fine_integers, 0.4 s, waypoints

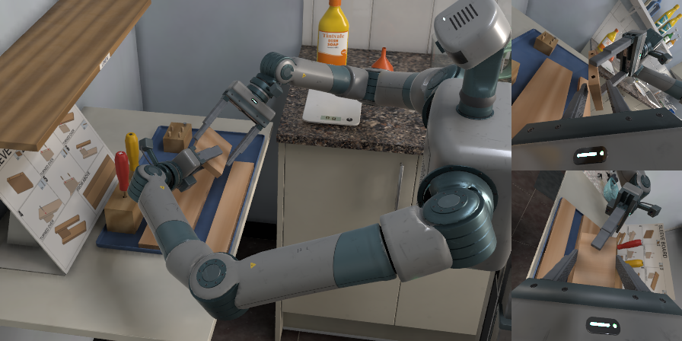R 627 -216 157, 49 65 -58, 74 3 67, 90. L 630 -187 149, -27 -92 -28, -67 -3 74, 45. Base. Camera 201 1258 1136, 17 -81 -56, -98 -21 0
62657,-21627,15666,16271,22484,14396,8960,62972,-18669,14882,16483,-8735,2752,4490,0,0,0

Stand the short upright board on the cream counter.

62641,-21588,15700,16258,22482,14398,7956,62188,-21373,14044,16491,-8721,2783,4490,-1,25,3
